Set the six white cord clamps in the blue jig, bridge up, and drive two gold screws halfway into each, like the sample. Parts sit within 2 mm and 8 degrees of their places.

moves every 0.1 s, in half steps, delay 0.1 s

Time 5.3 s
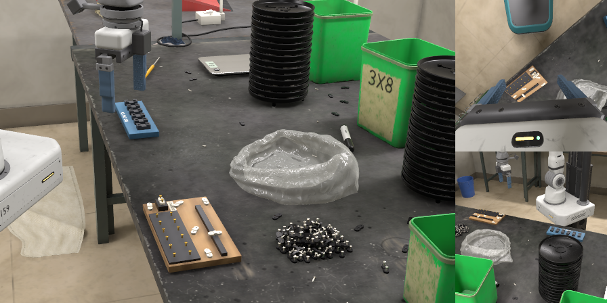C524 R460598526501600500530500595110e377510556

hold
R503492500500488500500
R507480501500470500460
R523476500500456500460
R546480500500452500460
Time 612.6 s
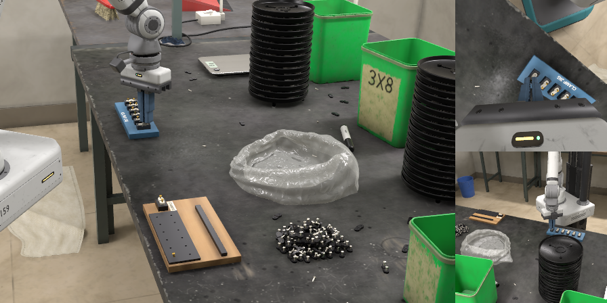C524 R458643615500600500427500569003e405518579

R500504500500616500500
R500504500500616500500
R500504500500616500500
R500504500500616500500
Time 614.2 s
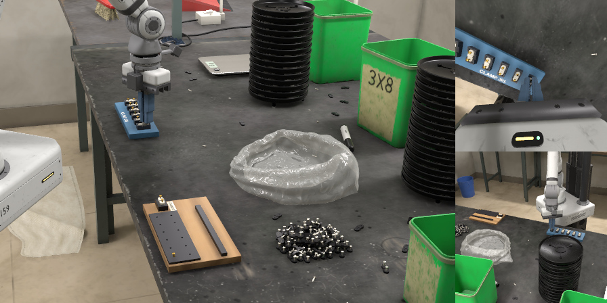C524 R458644615500600500574500433004e406518579

hold
R500502500
R500500500500500500510
R500500500500500500506
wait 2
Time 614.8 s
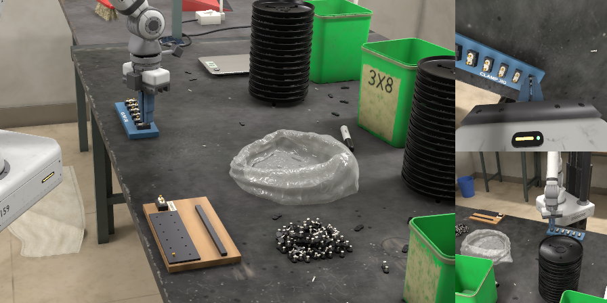C524 R458644615500600500574500433008e406518579

R500500500500492500500
R500500500500452500500
R500498500500408500500
R499498502500384500500
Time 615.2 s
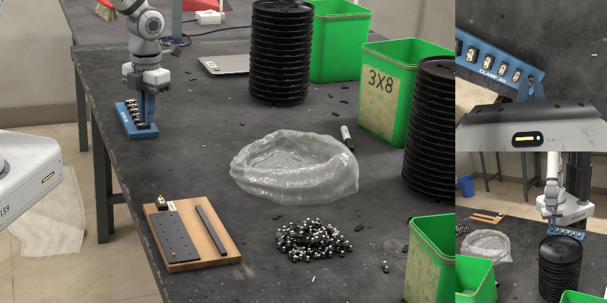C524 R458644615500600500587500452009e406518579

R499498502500380500500
R500500500500380500500
R501500498502380501500
R500500500502378501500
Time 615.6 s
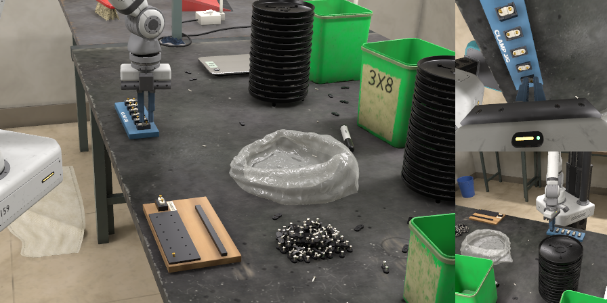C524 R458643615500600500593500536009e405518579

R500500500500378500500
R500500500500380500500
R500500500500380500500
R500500500500380500500
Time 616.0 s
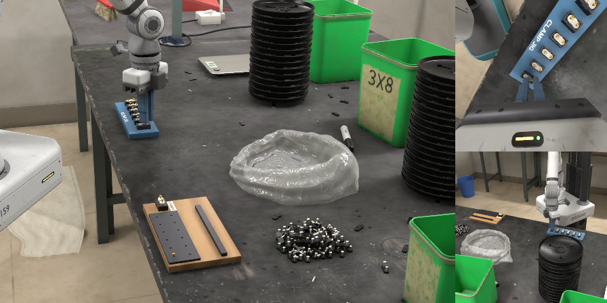C524 R458643615500600500531500595009e405518579

R498500499500378500500
R498500499500378500500
R500500500499380502500
R500498500499380502500
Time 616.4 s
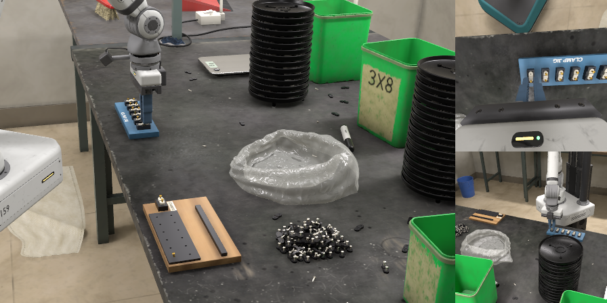C524 R458643615501600500446500584009e405518579

R500500500502380501500
R500500500502380501500
R500500500500378500500
R500500500500378500500
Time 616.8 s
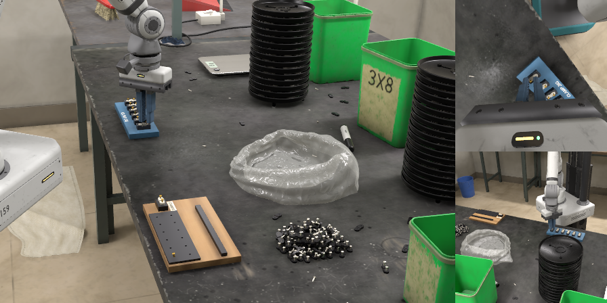C524 R458643615500600500401500512009e405518579

R500500500500380500500
R500500500500380500500
R500500500500380500500
R500498500502380501500
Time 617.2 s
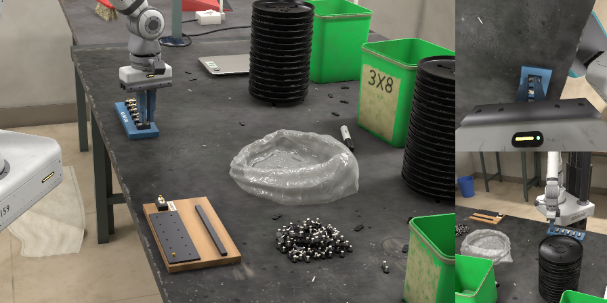C524 R458644615500600500427500431009e405518579

R500500500502378501500
R500500500500378500500
R500502500500386500500
R500500500500418500500
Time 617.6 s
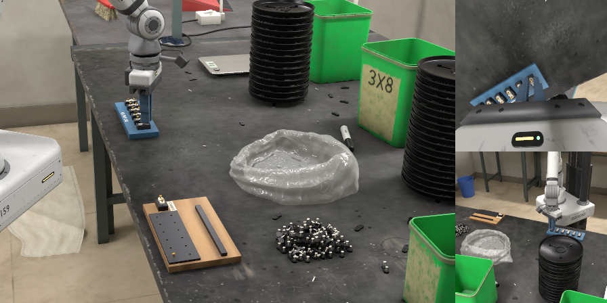C524 R458644615500600500507500400009e405518579

R500500500500454500491
R500500500500480500500
hold
hold
